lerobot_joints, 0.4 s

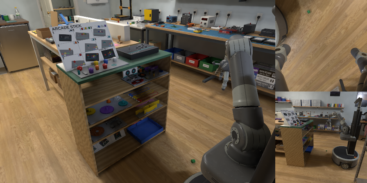R joints 35 38 -27 71 -6 89 -38, 480 -491 740, 4 4 -100, 64 -77 0, 140, tips 0 -82 176, 30 125 157, 0 81 178, -30 125 157. Torso joints 418. Base. Camera -130 697 1335, 72 -50 -49, -58 -82 -2
{"j1.pos": 34.6, "j2.pos": 38.3, "j3.pos": -26.8, "j4.pos": 71.1, "j5.pos": -6.4, "j6.pos": 89.4, "j7.pos": -37.9, "grip.pos": 92, "thumb_x.pos": 0.0, "thumb_y.pos": -82.3, "thumb_z.pos": 176.0, "index_x.pos": 30.3, "index_y.pos": 124.9, "index_z.pos": 156.9, "middle_x.pos": 0.0, "middle_y.pos": 80.6, "middle_z.pos": 178.3, "ring_x.pos": -30.3, "ring_y.pos": 124.9, "ring_z.pos": 156.9, "t1.pos": 418.1, "forward.pos": 0.0, "left.pos": 0.0, "turn_left.pos": 0.0}

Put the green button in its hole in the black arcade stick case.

{"j1.pos": 34.6, "j2.pos": 38.2, "j3.pos": -26.8, "j4.pos": 71.3, "j5.pos": -6.5, "j6.pos": 89.4, "j7.pos": -37.9, "grip.pos": 92, "thumb_x.pos": 0.0, "thumb_y.pos": -82.3, "thumb_z.pos": 176.0, "index_x.pos": 30.3, "index_y.pos": 124.9, "index_z.pos": 157.0, "middle_x.pos": 0.0, "middle_y.pos": 80.9, "middle_z.pos": 177.6, "ring_x.pos": -30.3, "ring_y.pos": 124.9, "ring_z.pos": 157.0, "t1.pos": 411.5, "forward.pos": -0.1, "left.pos": 0.0, "turn_left.pos": 0.0}
